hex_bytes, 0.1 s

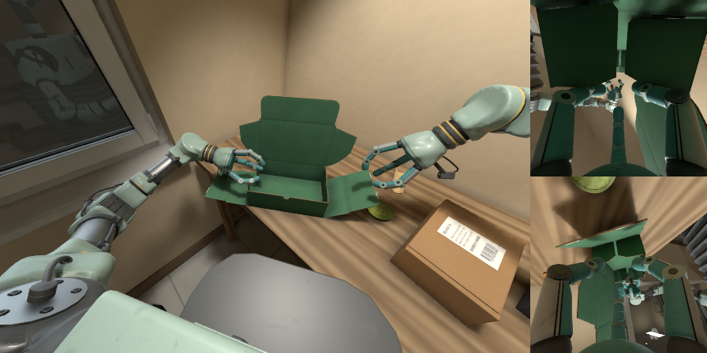R 302 337 354, -55 82 14, -73 -39 -56, 45, tips 0 -31 146, 26 15 146, -26 15 146. L -22 397 435, 95 25 -20, 4 52 86, 43, tips 0 30 146, 23 -17 146, -26 -15 146. Base. Camera 495, 0 70 71, 100 0 0

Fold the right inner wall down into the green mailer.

8BA760828811810814A8C800800800800800800800800800800800800800800800A60800800800800800800800800800800800800
